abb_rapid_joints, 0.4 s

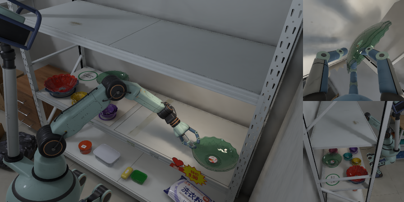R joints 31 41 80 -71 41 115, 502 -509 60, 0 -81 -59, 0 -59 81, 34, tips 0 -25 146, 22 13 146, -21 13 147. Torso joints 23. Base. Camera -508 -818 1070, 70 42 -58, 53 -85 4
MoveAbsJ [31.2,41.2,79.7,-70.7,40.9,115.4], vmax, fine, tool0;
g_MoveTo 34.1;
Set_thumb [0.0,-25.3,146.2];
Set_index [21.9,12.9,146.4];
Set_middle [-21.0,12.5,146.6];
Set_torso [23.0];
Set_base [0.0,0.0,0.0];

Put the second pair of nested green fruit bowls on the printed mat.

MoveAbsJ [31.2,41.2,79.8,-70.8,40.8,115.5], vmax, fine, tool0;
g_MoveTo 20.9;
Set_thumb [0.0,-18.8,146.2];
Set_index [15.7,9.4,146.5];
Set_middle [-14.7,8.3,146.6];
Set_base [0.0,0.2,0.0];
